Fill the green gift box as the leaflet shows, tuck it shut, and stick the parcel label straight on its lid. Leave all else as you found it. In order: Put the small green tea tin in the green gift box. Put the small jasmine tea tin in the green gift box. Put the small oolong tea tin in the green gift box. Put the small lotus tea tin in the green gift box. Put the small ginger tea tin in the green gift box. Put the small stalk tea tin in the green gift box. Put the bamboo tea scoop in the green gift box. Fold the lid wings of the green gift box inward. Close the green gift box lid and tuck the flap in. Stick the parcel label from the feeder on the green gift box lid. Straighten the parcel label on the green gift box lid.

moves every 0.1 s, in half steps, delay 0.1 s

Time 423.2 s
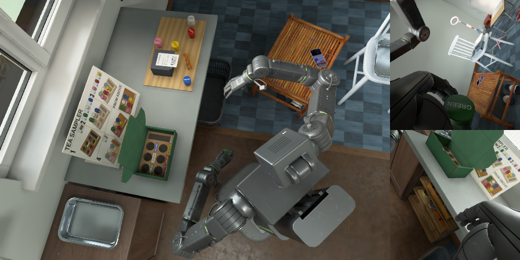C572 R523782388500600500403500478081t513490603i518589604m503590605r489590602l476588586e615760384 L506818326517586548424542451035t512485604i520439605m505437605r492464547l482465542e459788223

L449410547481490468500e471492547
L445402522487492467500
L442396498494490465500
L438396481496488465500
L436400473497484468500
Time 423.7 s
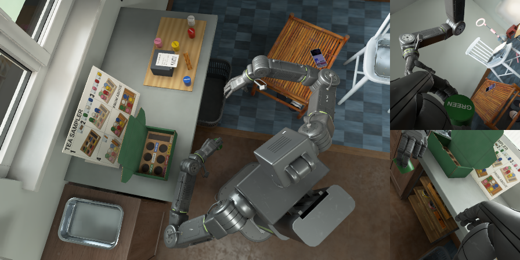C572 R523782388500600500403500478081t513490603i518589604m503590605r489590602l476588586e616760384 L495798329533584543439554442035t512485604i520439605m505437605r492464547l482465542e451782226

L435404469497480468500
L434412473497476468500
L436422479495474469500
L437434491491474471500
L439444504489474473500
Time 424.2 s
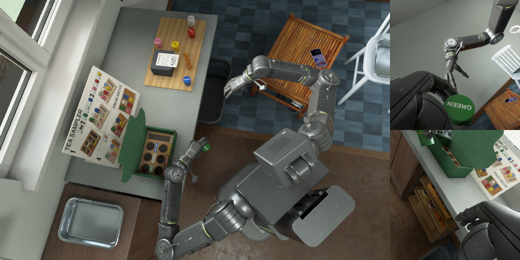C572 R523782388500600500403500478081t513490603i518589604m503590605r489590602l476588586e616760384 L481779324545576546464563431035t512485604i520439605m505437605r492464547l482465542e448770216

L444458518487472472500
L449470529483472474500
L453482541480474476500
L456492552478474476500
L461502564476476477500
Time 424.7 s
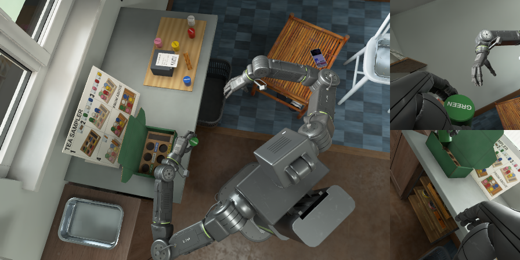C572 R523782388500600500403500478081t513490603i518589604m503590605r489590602l476588586e615760384 L468773333551573545494556417035t512485604i520439605m505437605r492464547l482465542e444767220

L466510573474476479500
L469520581474478479500
L472528590472478481500
L476534596472480481500
L477540602470480481500
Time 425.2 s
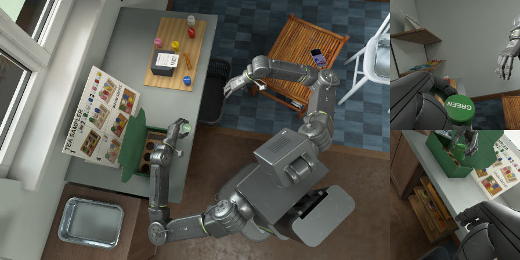C572 R523782388500600500403500478081t513490603i518589604m503590605r489590602l476588586e616760384 L461778352557573538515536408035t512485604i520439605m505437605r492464547l482465542e440770239

L481546607470480483500
L485550609472482483500
L489554609471484485500
L489556607471484485500
L491554602473486485500
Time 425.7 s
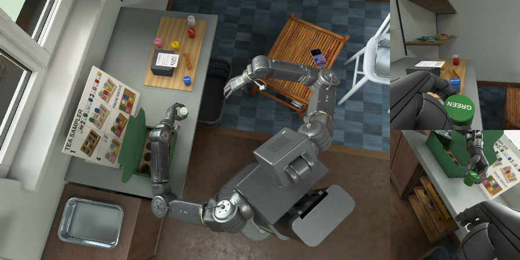C572 R523782388500600500403500478081t513490603i518589604m503590605r489590602l476588586e616760384 L458789376564571529530511405035t512485604i520439605m505437605r492464547l482465542e443773265

L494550594477488488500
L498542578481490490500
L498534560485492492500
L500520534
hold
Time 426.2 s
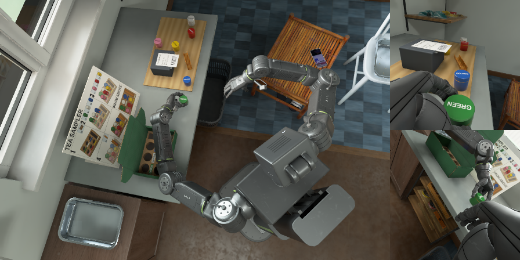C572 R523782388500600500403500478081t513490603i518589604m503590605r489590602l476588586e616760384 L457797390568569524535497406035t512485604i520439605m505437605r492464547l482465542e450771284

L500502500500498502500
L500500498
hold
L502502498
L502516498
L500532496
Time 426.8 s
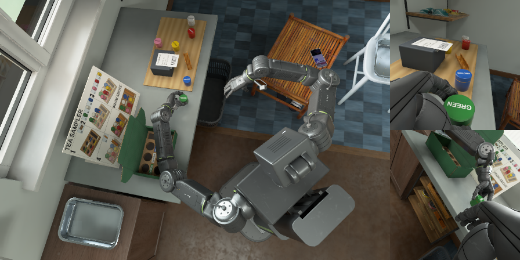C572 R523782388500600500403500478081t513490603i518589604m503590605r489590602l476588586e616760384 L457798391567570524536497407035t512485604i520439605m505437605r492464547l482465542e450772284

L500538496
L500534496
L500522496
hold
hold
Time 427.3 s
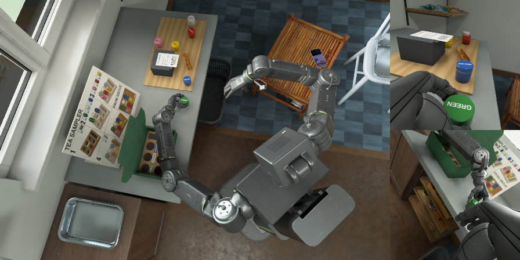C572 R523782388500600500403500478081t513490603i518589604m503590605r489590602l476588586e616760384 L457805390567570524536497407035t512485604i520439605m505437605r492464547l482465542e452774285

L500498498
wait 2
L500502498
L500506498
L500508498
L500508498
L502508496
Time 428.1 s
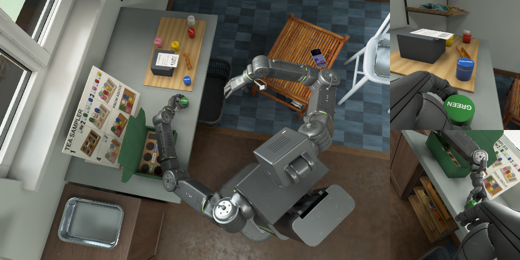C572 R523782388500600500403500478081t513490603i518589604m503590605r489590602l476588586e616760384 L457806391567570524536497407035t512485604i520439605m505437605r492464547l482465542e453774285

L502508496
L500506496e498496504
L500498498e502498504
hold
hold
